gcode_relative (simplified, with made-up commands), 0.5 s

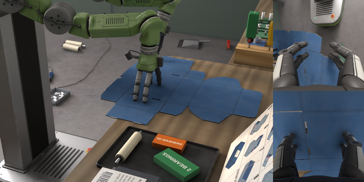R 511 -63 765, 0 -1 -100, 2 100 -1, 126, tips 19 -73 147, 18 74 146, -18 74 147, -18 -75 146. L 412 218 794, -19 -45 -87, -3 89 -45, 59, tips 18 38 147, 18 -38 147, -18 -37 146, -18 37 146. Base. Camera 933 -1233 1409, -33 82 -46, 93 38 1

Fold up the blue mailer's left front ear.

T1 G91 G1 X-0.1 Y0.3 Z0.1 A0.0 B0.0 C0.0 S116.3
T1 M100 (thumb) 0.0 -1.5 -0.6
T2 G91 G1 X-5.2 Y-35.0 Z-38.4 A-4.7 B0.7 C0.1 S60.1
